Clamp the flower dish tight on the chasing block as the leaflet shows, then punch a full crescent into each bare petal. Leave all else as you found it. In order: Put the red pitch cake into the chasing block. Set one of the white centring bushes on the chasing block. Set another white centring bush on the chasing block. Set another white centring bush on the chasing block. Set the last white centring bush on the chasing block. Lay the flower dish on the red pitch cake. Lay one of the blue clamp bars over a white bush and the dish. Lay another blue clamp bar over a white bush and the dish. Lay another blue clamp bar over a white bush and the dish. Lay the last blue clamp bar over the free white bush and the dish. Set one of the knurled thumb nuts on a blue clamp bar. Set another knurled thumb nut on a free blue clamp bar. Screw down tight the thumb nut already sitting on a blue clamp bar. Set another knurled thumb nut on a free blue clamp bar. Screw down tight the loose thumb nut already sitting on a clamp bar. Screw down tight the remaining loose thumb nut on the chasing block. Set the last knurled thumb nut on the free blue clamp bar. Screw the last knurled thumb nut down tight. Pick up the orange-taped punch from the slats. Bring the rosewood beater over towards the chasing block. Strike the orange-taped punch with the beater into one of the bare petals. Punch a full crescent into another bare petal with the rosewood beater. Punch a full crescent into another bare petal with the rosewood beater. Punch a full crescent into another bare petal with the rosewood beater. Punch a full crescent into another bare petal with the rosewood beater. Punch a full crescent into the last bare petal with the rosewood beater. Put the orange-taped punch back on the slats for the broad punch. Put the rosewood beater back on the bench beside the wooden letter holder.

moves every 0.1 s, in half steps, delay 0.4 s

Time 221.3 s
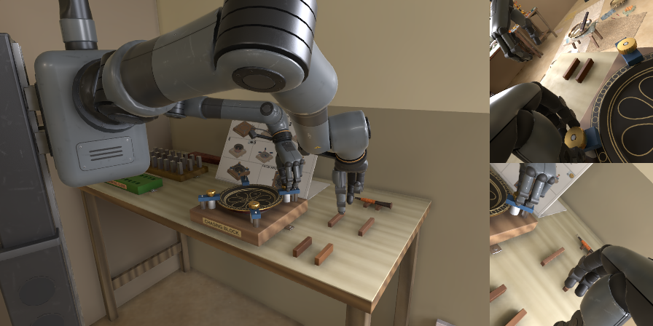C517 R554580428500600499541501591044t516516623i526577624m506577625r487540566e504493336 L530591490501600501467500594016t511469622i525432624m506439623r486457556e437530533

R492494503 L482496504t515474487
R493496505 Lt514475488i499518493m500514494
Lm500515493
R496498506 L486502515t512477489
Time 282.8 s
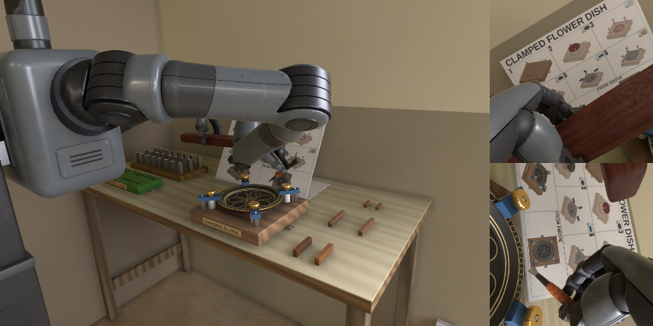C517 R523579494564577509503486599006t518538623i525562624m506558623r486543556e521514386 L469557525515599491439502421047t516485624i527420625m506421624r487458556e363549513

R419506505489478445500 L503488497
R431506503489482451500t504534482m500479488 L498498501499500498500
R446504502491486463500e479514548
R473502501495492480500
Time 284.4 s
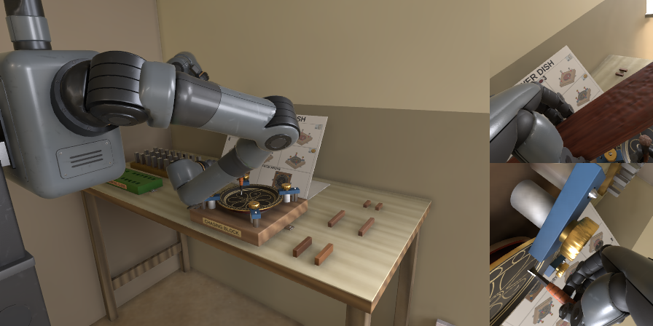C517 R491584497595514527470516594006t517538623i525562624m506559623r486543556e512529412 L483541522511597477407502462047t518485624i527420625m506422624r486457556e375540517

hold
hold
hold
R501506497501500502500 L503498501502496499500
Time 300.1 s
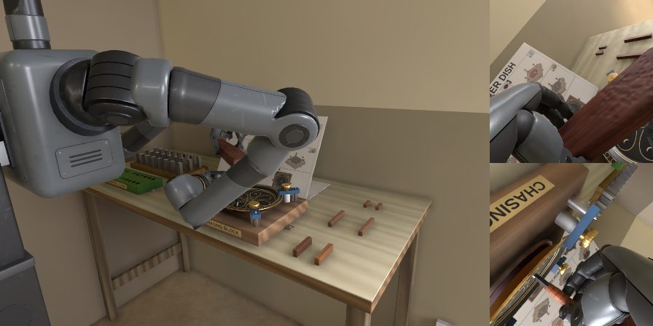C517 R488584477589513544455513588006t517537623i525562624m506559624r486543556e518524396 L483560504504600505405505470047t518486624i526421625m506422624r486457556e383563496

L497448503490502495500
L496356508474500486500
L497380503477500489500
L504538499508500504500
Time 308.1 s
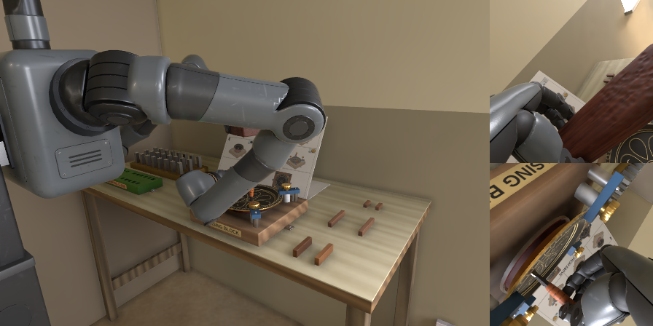C517 R498584475592515536462516591006t517537623i525562624m506558624r486543556e520519391 L493550500511599505405512472047t516486624i526421625m506422625r486457556e390556500

L501540497510500503500
L503682490537500510500
L500610494521500505500e461528492
L497446503489500498500
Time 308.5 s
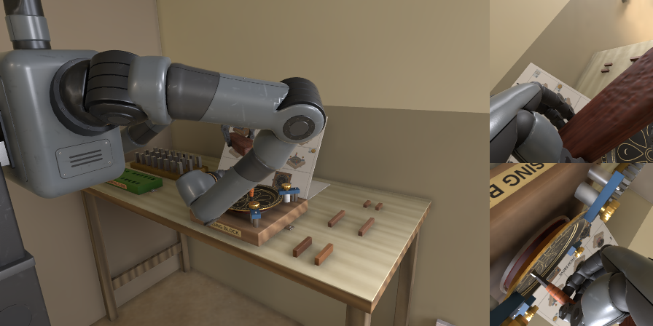C517 R498584475592515536462516591006t517537623i525562624m506558624r486543556e520519391 L493551501511599505405512472047t516486624i526421625m506422625r486457556e390557499

L499356509472500493500
L499378503474502492500
L501538496509500501500
L503682490538498512500
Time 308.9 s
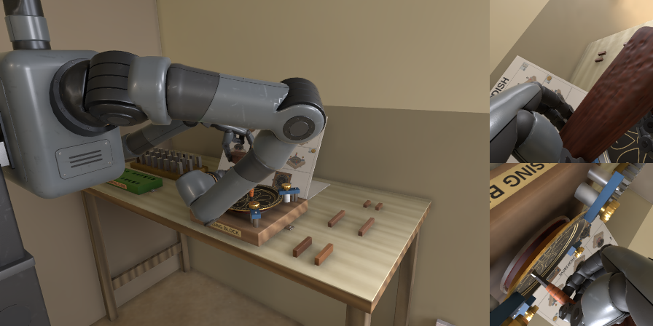C517 R498584475592515536462516591006t517537623i525562624m506558624r486543556e520519391 L493567500508598515404512473047t516486624i526421625m506422625r486457556e385561497

L501610496522500507500
L497444503488502496500
L498356507473500490500
Rt505535481i499484494 L497376503474500492500
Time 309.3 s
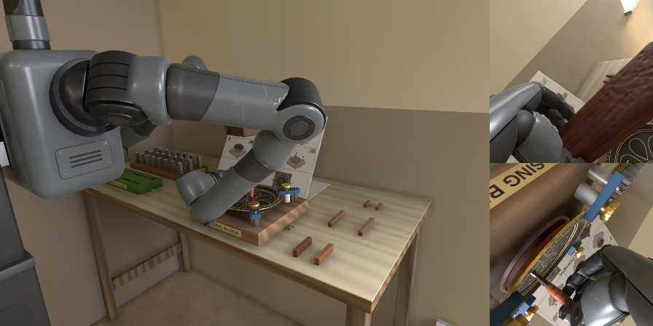C517 R498584475592515536462516591006t517537623i525562624m506558624r486543556e520519391 L493551500512599506405513472047t516486624i526421625m506422625r486457556e390557499

L501538497508500504500
L503682490538500512500
L500612494522500507500e461528490
L497444503490502495500e508484512
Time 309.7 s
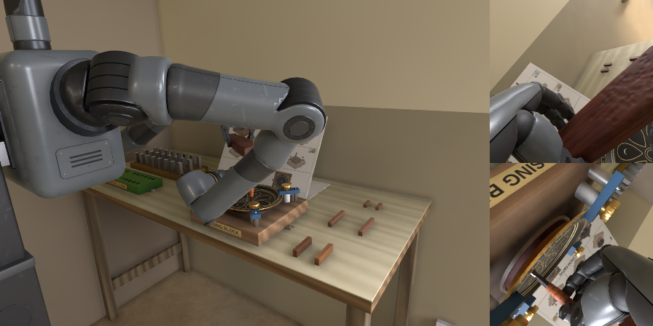C517 R499584475592515536462516591006t517537623i525562624m506558624r486543556e520519391 L493552501511599506405512472047t516486624i526421625m506422625r486457556e390557499

L499356509473500490500e541462520
R499500498 L500354506470500492500e550456516
R499482498 L512408509480500497500
R504464501 L525464517492500501500
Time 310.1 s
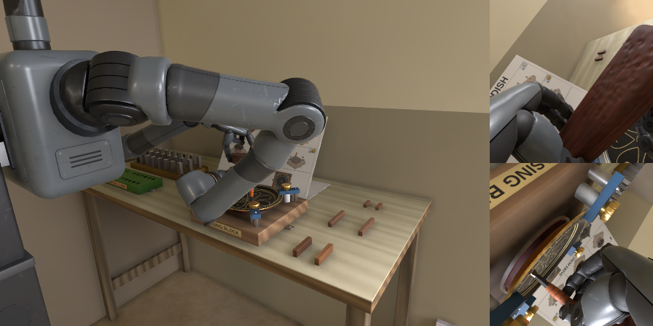C517 R499584475592515536462516591006t517537623i525562624m506558624r486543556e520519391 L493567500507598516404511473047t516486624i526421625m506422625r486457556e385561497

R525466512e505466490 L530492519
R544480523 L527496518499500503500
R541498522 L527494518
R531514515 L526494514
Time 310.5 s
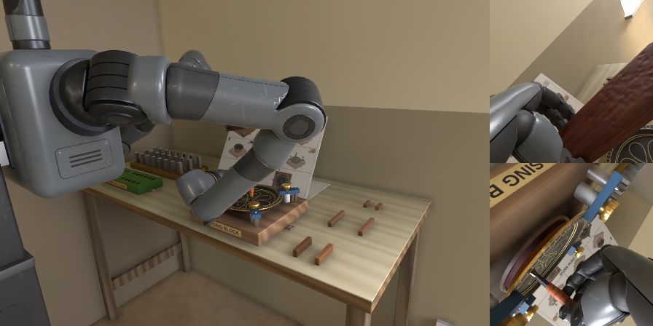C517 R498583475592515536462516591006t517537623i525562624m506558624r486543556e520518391 L494541501513599498405512472047t516486624i526421625m506422625r486457556e394553501

R515522507 L515496507
R503522501 L503496503500500500500
R497518499 L498496501
R497514499
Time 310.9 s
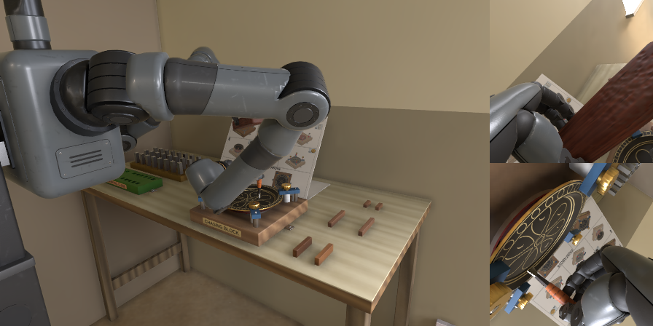C517 R506579478592515536462516591006t517537623i525562624m506558624r486543556e521513389 L500540505511599496405509472047t516486624i526421625m506422625r486457556e399548502

R499508498
hold
hold
R497504499503500497500 L497496497507496495500
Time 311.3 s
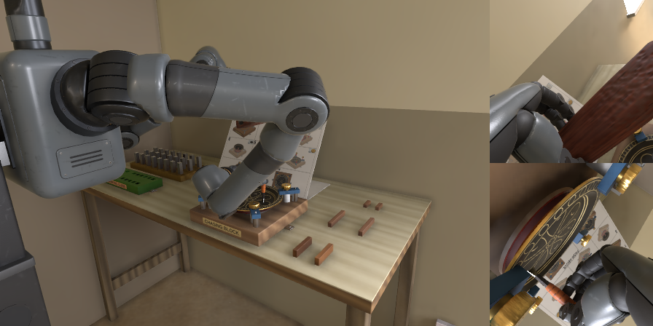C517 R508583479592515536462516591006t517537623i525562624m506558624r486543556e521515390 L503539506511599496405509472047t516486624i526421625m506422625r486457556e401546502

R497506497504502494500 L496516495517492494500
R497506497503502497500 L500624489538494499500
L501712485550498504500
R500506500500500500500 L499612492524502502500
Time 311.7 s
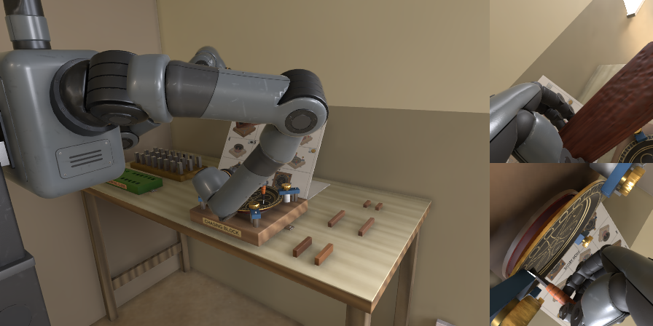C517 R508584479592515536462516591006t517537623i525562624m506558624r486543556e521516390 L502539506511599496405509472047t516486624i526421625m506422625r486457556e401547502

L499442503489502498500
R499504498 L501350508469500496500
L499374503471500497500
L501536497509500501500e485510501
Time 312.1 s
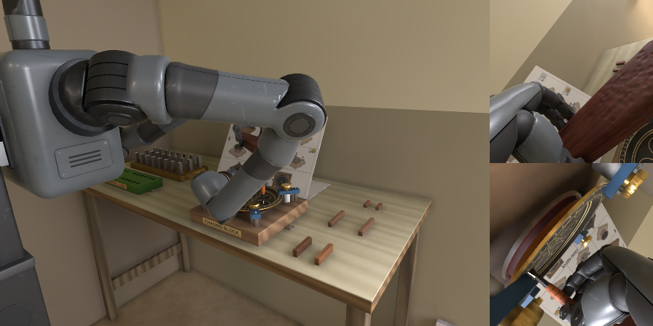C517 R507584479593511536463514592006t516537623i525562624m506558624r486543556e520518391 L502563506511597522406517471047t516486624i526421625m506422625r486457556e392557498

L503684490540500505500e441558483
L498610494520500503500
L496446501487502498500
L498352507471500495500
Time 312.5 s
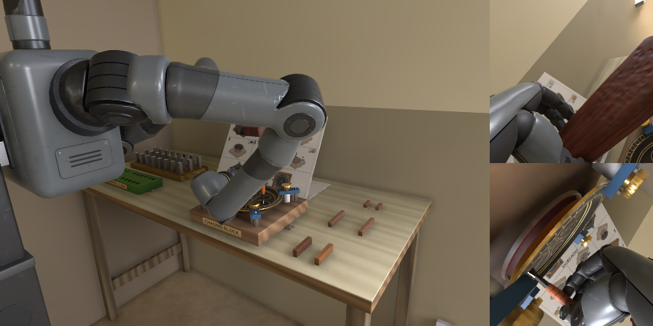C517 R507584479593511536463514592006t516537623i525562624m506558624r486543556e520518391 L502544506514599508406515469047t516486624i526421625m506422625r486457556e398551500

L499374503473500497500
L501536497509500501500
L504682492540500505500
L500612494522500503500
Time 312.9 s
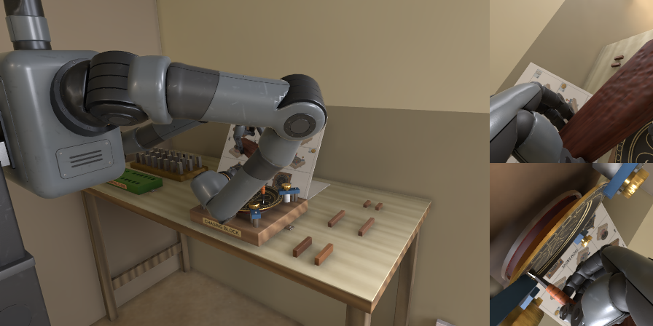C517 R507584479593511536463514592006t516537623i525562624m506558624r486543556e520518391 L502559506512598518406517471047t516486624i526421625m506422625r486457556e393556499

L498444501489502498500e510480511
L498354507471500495500e540448524
L498374505473500497500
L501538497507500502500
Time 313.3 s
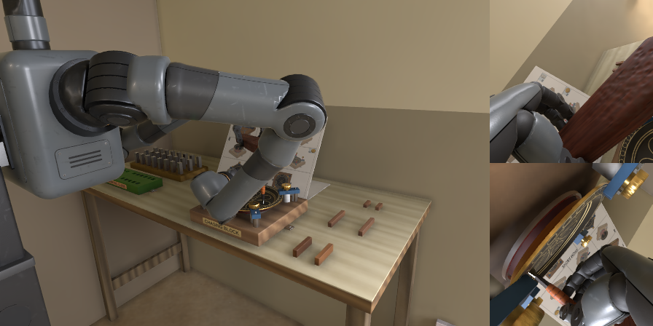C517 R507584479593511536463514592006t516537623i525562624m506558624r486543556e520518391 L503563506511597522406517471047t516486624i526421625m506422625r486457556e392557498

L503682490540500505500
L498614494522500503500
L498442501489502498500
L498354507471500495500
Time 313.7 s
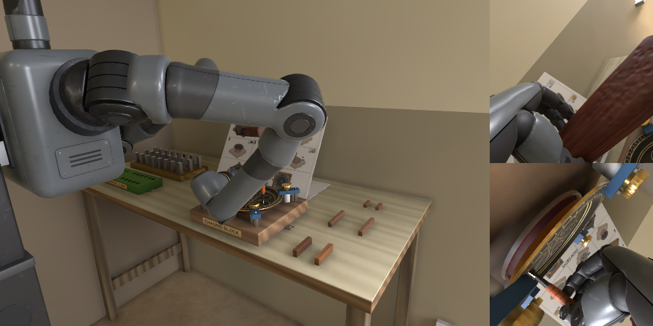C517 R507584479593511536463514592006t516537623i525562624m506558624r486543556e520518391 L502545506514599508406516470047t516486624i526421625m506422625r486457556e397550501

L499376503473500497500
L501538497509500501500e487510500
L503684490540500505500e443556482
L498616494523500505500
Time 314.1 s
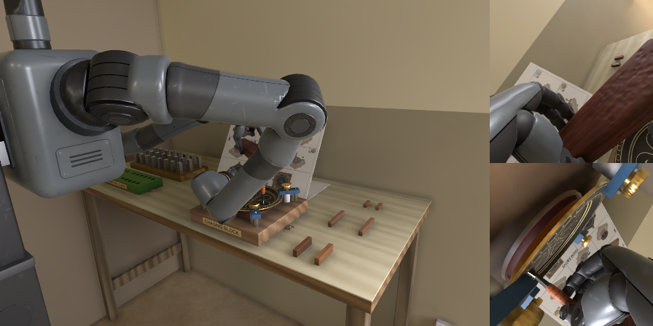C517 R507584479593511536463514592006t516537623i525562624m506558624r486543556e520518391 L502559506512598519406517471047t516486624i526421625m506422625r486457556e393556499

L499444503489502498500
L500352506471500495500
L499374503473500497500
L501538497509500501500
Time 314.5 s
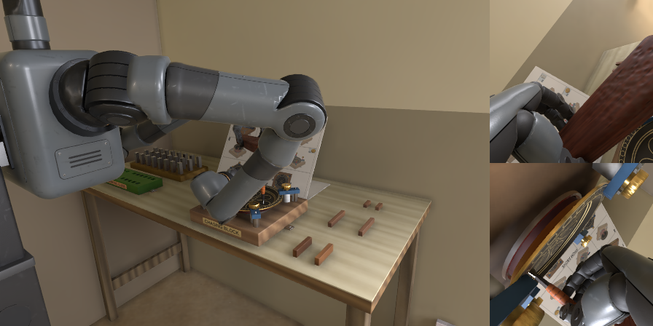C517 R507584479593511536463514592006t516537623i525562624m506558624r486543556e520518391 L502563506511597522406517471047t516486624i526421625m506422625r486457556e392557499

L501684491540500505500
L498612494522500503500
L499444503487500498500e511482513
Re500496506 L500352506471500495500
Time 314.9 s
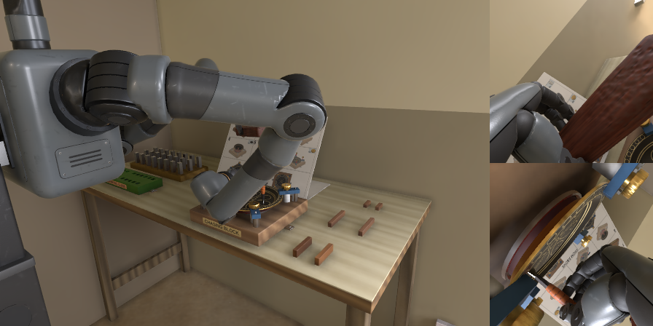C517 R507584479593511536463514592006t516537623i525562624m506558624r486543556e520518391 L502545506513599509406515470047t516486624i526421625m506422625r486457556e397551501

L497376503473502497500
L501538497509500501500
L503684490540498505500
L500614494522500503500
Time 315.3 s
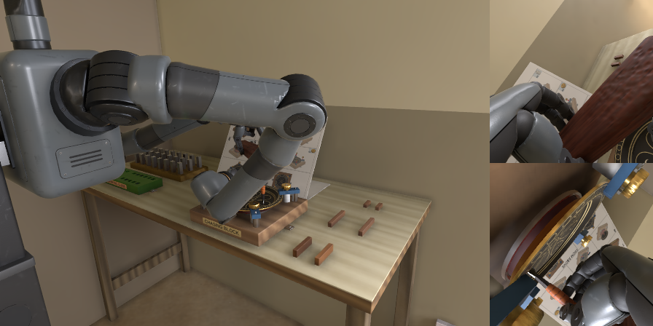C517 R507584479593511536463514592006t516537623i525562624m506558624r486543556e520518391 L502560506512598519406517471047t516486624i526421625m506422625r486457556e393556499

L498444501489502498500
L498352507471502495500
L497376503473500497500
L501538497509498501500
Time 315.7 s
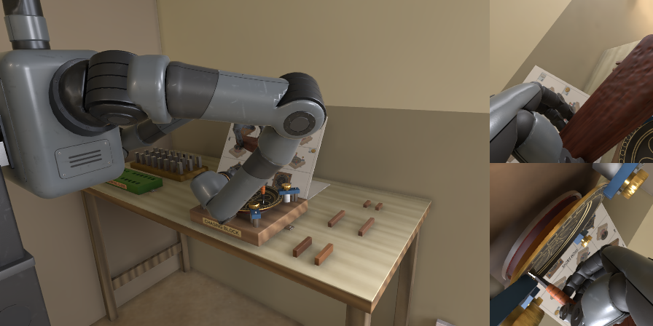C517 R507584479593511536463514592006t516537623i525562624m506558624r486543556e520517392 L502564506511597522406517471047t516486624i526421625m506422625r486457556e392557498

L503684490540500505500e445556481
L500610494522502503500
Rt507535481i499485494 L497446503489502498500
L499354509471500495500
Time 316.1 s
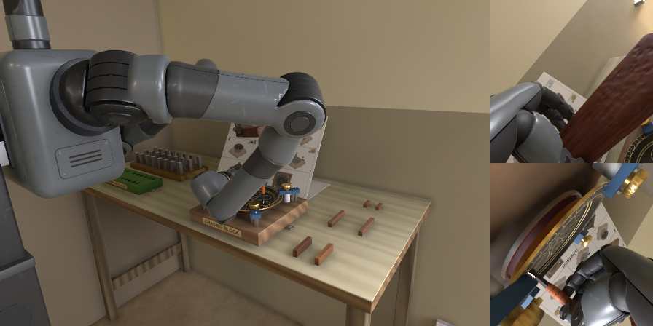C517 R507584479593511536463514592006t516537623i525562624m506558624r486543556e520517392 L502545506514599509406516470047t516486624i526421625m506422625r486457556e397551500

R499500496 L498356507469500496500
R501482497 L502406518480502498500
R502464506 L506464530492502501500
R505464532 L506492536497502499500
